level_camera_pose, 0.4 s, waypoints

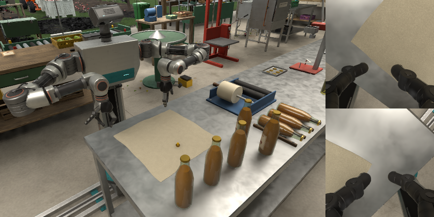R -310 652 937, -1 100 0, -98 -1 18, 24, tips 0 -22 145, 23 103 129, 0 19 146, -23 103 129. L 6 651 1159, 0 100 1, -18 1 -98, 32, tips 0 25 145, 23 -103 129, 0 -24 146, -23 -98 133. Base. Camera 742, -1 51 86, 100 2 0
R422663484499600500402499518024t500500500i500500500m500500500r500500500 L502663540500600501482501402032t500500500i500500500m500500500r500500500 B500500500

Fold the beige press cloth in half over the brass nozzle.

R422663484499600500402499518023t500501500m500501500 L501663540500600501482501402031r500496496 B500500559
